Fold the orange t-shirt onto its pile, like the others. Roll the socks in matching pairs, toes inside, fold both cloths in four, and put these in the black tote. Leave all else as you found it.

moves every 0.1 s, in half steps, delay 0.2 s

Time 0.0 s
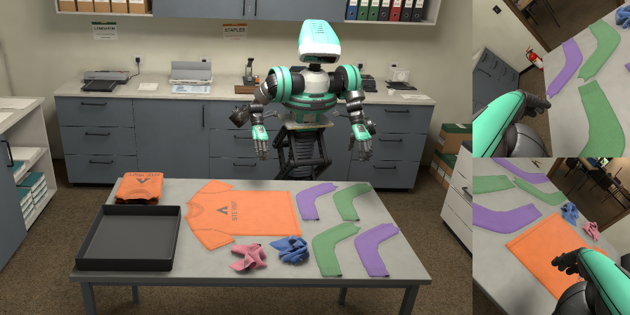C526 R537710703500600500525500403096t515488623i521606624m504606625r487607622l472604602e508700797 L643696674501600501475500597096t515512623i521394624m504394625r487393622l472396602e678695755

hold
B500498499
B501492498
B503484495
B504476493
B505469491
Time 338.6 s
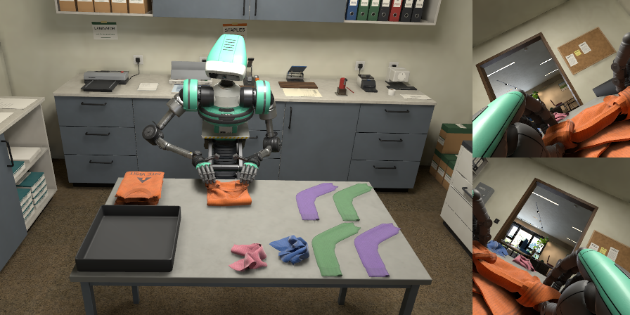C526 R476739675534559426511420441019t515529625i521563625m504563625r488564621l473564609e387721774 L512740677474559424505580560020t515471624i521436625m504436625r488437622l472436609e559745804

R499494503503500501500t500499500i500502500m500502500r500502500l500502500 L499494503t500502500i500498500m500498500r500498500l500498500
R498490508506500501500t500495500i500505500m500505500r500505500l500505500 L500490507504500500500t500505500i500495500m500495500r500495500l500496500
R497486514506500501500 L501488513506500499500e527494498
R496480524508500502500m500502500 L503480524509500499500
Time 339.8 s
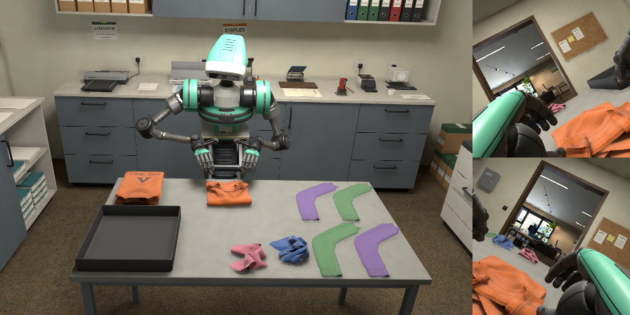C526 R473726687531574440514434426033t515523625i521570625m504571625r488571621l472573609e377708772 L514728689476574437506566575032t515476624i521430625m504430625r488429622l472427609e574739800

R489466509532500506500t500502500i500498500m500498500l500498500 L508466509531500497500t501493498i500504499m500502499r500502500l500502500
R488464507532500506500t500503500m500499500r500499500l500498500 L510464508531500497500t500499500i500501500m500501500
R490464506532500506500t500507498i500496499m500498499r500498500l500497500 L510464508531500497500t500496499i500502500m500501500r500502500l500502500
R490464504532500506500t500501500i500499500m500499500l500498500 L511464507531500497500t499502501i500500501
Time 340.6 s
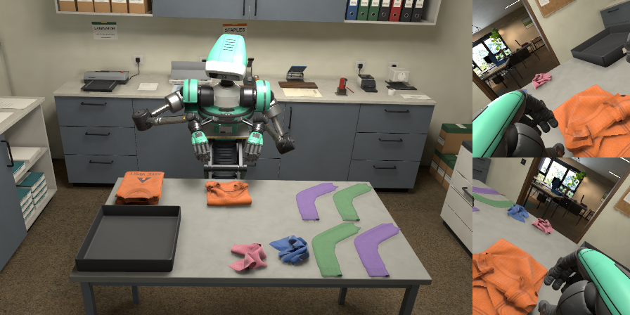C526 R468713691523594476518472406022t515530624i521566625m504567625r488567621l472569609e377695762 L518715694479594474508528596024t515471624i521433625m504432625r488433622l472431609e575731777

R494478499517500504500t500499500i500498499m499500500 L507478500516500500500t499504502i500499501m500500501
R497488499t500503499i500497499m500499499 L503488501509500499500t500499500i500501500
R498496501503500501500t499496501i500502501m500499500 Lt500493498i500505499m500503499
Lt500501500i501500500m500502500
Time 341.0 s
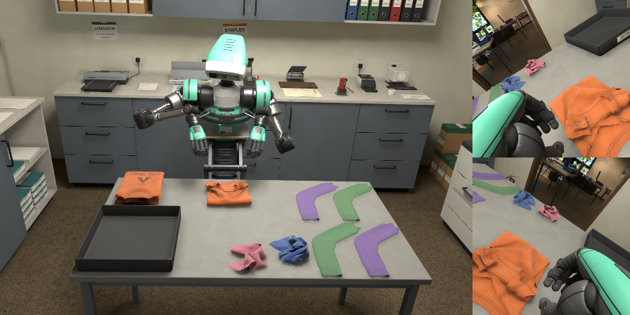C526 R465707691520598495519491402017t515532623i521563625m504566625r488565621l472567609e380691757 L520708694480598493509509599020t515470624i521435625m504433625r488435622l472432609e572725765

Li500498500
R502502496i500499500m500499500l500499500 L500502496i500498501m500501501r500501500l500501500
R511512479504500502500i500499500 L494510478503500498500m500501500
R522524459509500504500t500502500i500498500m500498500r500498500l500497500 L484522456508502498500t500499500i500502500m500502500r500502500l501503500
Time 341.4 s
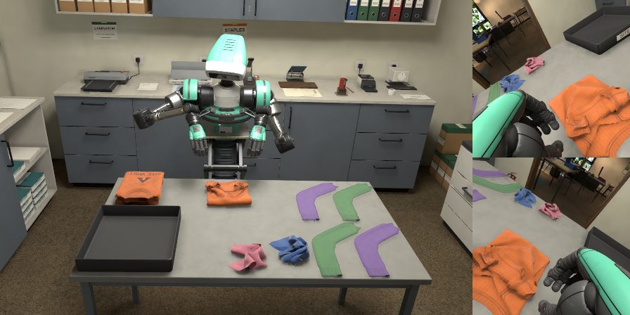C526 R465707692520598495519491402020t515530624i521565626m504565625r488565621l472567609e380691757 L520708694480598494509508599018t515469624i521436625m504435625r488435622l472432609e572725764

R533536435515498505500t501503499i500498499m499500500e554506450 L477534432514502496500t500496499i500502499r500502500
R539544422518498506500t501509498i500495499m500499500r500496500l500497500 L473544418518502496500t500498500i500503500m500502500l500502500
R537546423518498506500t500501500i500499500 L473546418518502496500t500498500i500502500r500502500l500502500
R534546430517498508500t500505499i500497500m500498500r500497500l500497500 L477546425518502496500t501491498i500506499m500503499r500504500l500503500
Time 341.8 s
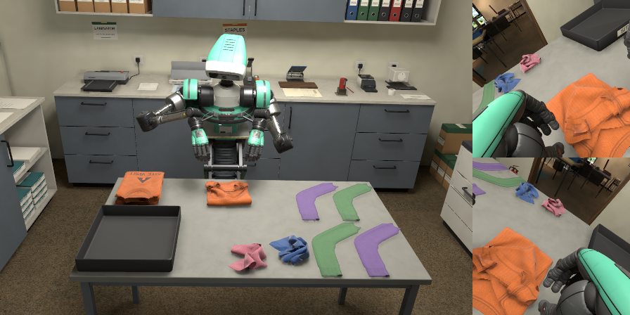C526 R469712684518598502520498402017t515531624i521563625m504563625r488564621l472565609e387692750 L518712686482598500510502599017t515469624i521437625m504437625r488437622l473435609e568722760

R529546440517498508500t499497501i500500501r500499500 L481544434518502496500t500497501i500503500m500503500r500503500
R525544445516498507500t500501501i500497500m500496500r500497500l501497500 L482542443516502495500t500496499i500503499m500502499r500504500l500503500e473460463
R517544452518498506500t500501501m500496500 L487542452516502495500t499503501i500500501m500501500r500502500e485454467
R514542461518498506500t500503499i500497499m500499500 L494542459518500496500t500497499i500502500m500501500e486454469
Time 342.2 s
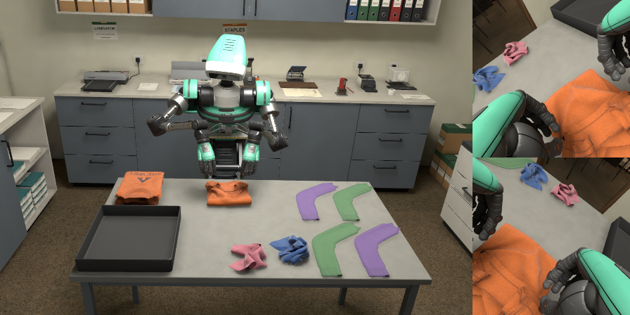C526 R477723667512598518521515404011t515535623i521560626m504562625r488560621l472561609e407692738 L512724669486598517512484598007t516463624i521442625m504440625r488440622l473438609e558713748

R507544470513500506500t501511496i499492498m500497499 L497542469515500498500t501489496i500506498m500503499l500501500e481466477
R503544477510500505500t500501500i500499500m500499500 L499544475511500498500t500501500i500501499m500499500
R501538483509500504500t500506498i500498499m500498499 L500540481511500498500t500496499i500503499m500501500
R500536488511500503500t501510497i500496498m500497499 L500536488511500498500t499506502i500497501m500500501
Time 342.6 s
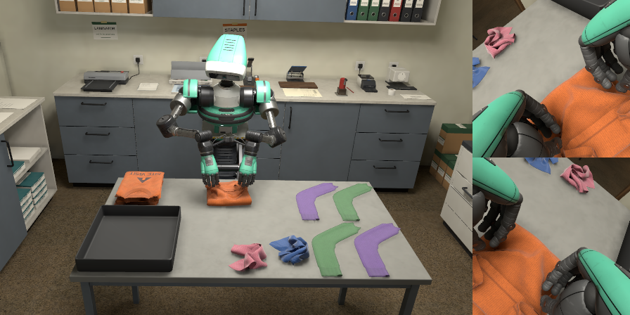C526 R479731660508595529522527406003t515539623i521556625m504559625r488558621l473560609e416692734 L511732662489595528512473595002t516460623i521445625m504442625r488442622l472440609e555706744

R500530496t500496502i500502501m500500501 L501528497t500499500i499500500
R500522507503500501500t500497501i500501501m500501501 L499522506502500499500t501493498i499504499m500502499
R500514516t500493502i500502501m500501501 L499516514t500501501i500499501m500501500r500503500l500503500
R498508520 L499508522t500498500i500501500m500501500r500505500l500505500
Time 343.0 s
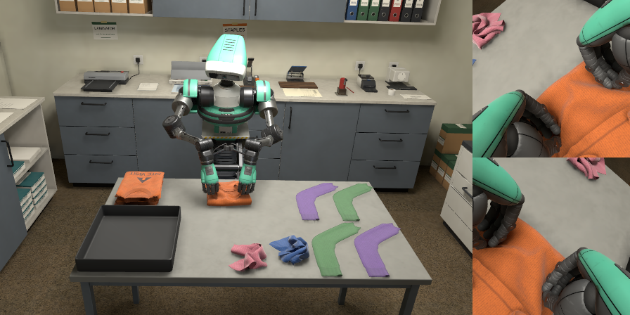C526 R479739658506593536521534408000t515541623i521555625m504557625r488558621l473560609e423693733 L511740660490593535512466593002t515460623i521445624m504442625r488442622l472440609e551704742

R497504523 L499504524t499506502i501497501m500499501r500499500l500499500
R499502524i500501500 L499500524r500498500
R499498524 L500500523
R497498525 L500498526
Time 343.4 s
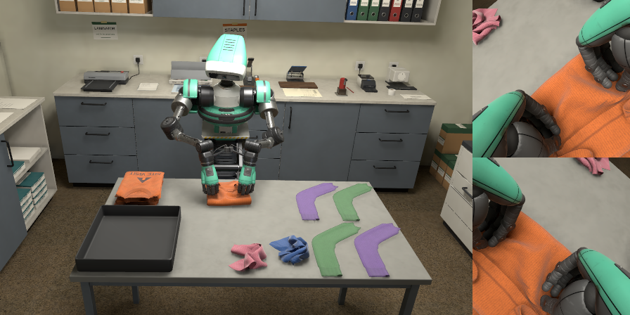C526 R479741662506593536521534408005t515537624i521556625m504557625r488558621l473560609e420695735 L511742663491593535512466593000t515459623i521445625m504443625r488445622l472444609e553707744

R498498527 L498498527
R499500529 L499500529
R499498529e476502507 L499500529
R499500529e476500507 L497500530
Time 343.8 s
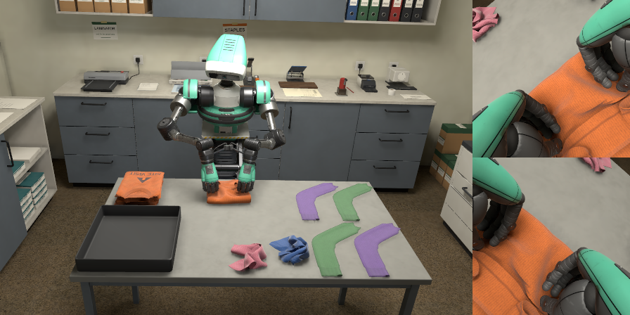C526 R479741667506593536521534408005t515537624i521557625m504557625r488558621l473560609e415697736 L510742669491593535511466593006t515463624i521443626m504443625r488443622l472440609e556711747

R498498532 L498498532
R498500534 L498500534
R498500534 L499500536
R499498536 L499500536
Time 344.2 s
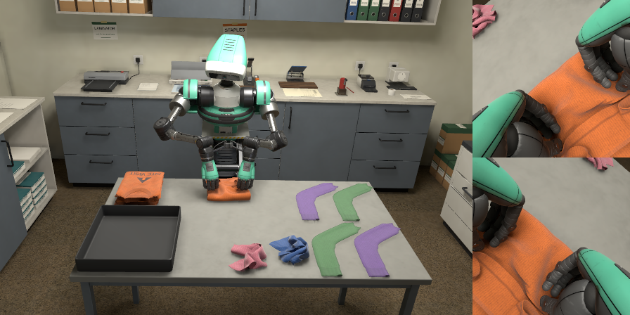C526 R478741674506593536521534408005t515537624i521557625m504557625r488558621l473560609e408698739 L510742676491593535512466593006t515464624i521443626m504443625r488443622l472440609e560716751

R499498529 L499498529
R498500520 L498498520
R499498510 L499500510
hold
